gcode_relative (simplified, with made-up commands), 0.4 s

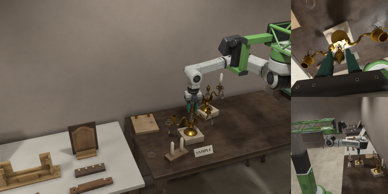R 680 284 997, 0 1 -100, -22 -98 0, 34. Base. Camera -653 1020 1947, 83 -27 -49, -33 -94 -3

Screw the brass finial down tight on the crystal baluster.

G91 G1 X0.1 Y0.1 Z0.0 A-0.3 B-0.4 C47.8 S34.0
